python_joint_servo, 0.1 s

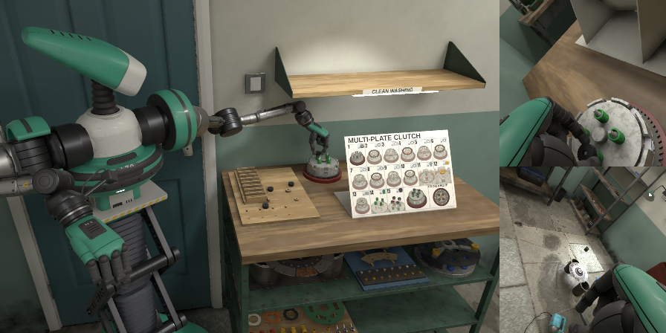R joints 112 71 -98 124 69 -63 48, 486 -203 278, 13 2 -99, 97 21 13, 5, tips 15 32 125, 16 61 126, 7 43 74, -10 40 66, -21 39 59. L joints -36 60 77 44 71 -64 -36, 112 868 104, 0 0 -100, -75 -67 0, 9, tips 19 -30 125, 17 -61 125, 7 -45 62, -10 -42 56, -22 -42 51. Torso joints 314. Base. Camera 1076 -389 801, -67 59 -44, 66 75 0
right.servo_j([1.961, 1.240, -1.702, 2.173, 1.207, -1.095, 0.831])
right.gripper.move(0.005)
right.move_thumb(0.015, 0.032, 0.125)
right.move_index(0.016, 0.061, 0.126)
right.move_middle(0.007, 0.043, 0.074)
right.move_ring(-0.010, 0.040, 0.066)
right.move_little(-0.021, 0.039, 0.059)
left.servo_j([-0.626, 1.052, 1.348, 0.774, 1.244, -1.124, -0.636])
left.gripper.move(0.009)
left.move_thumb(0.019, -0.030, 0.125)
left.move_index(0.017, -0.061, 0.125)
left.move_middle(0.007, -0.045, 0.062)
left.move_ring(-0.010, -0.042, 0.056)
left.move_little(-0.022, -0.042, 0.051)
torso.move(0.314)
base.move(0.000, 0.000, 0.000)

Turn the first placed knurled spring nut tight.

right.servo_j([1.962, 1.242, -1.702, 2.174, 1.207, -1.095, 0.831])
right.move_thumb(0.015, 0.033, 0.125)
right.move_middle(0.006, 0.043, 0.074)
left.servo_j([-0.725, 0.986, 1.314, 0.966, 1.100, -1.042, -0.193])
left.gripper.move(0.010)
left.move_thumb(0.019, -0.029, 0.124)
left.move_index(0.018, -0.063, 0.125)
left.move_ring(-0.011, -0.042, 0.056)
left.move_little(-0.021, -0.041, 0.051)
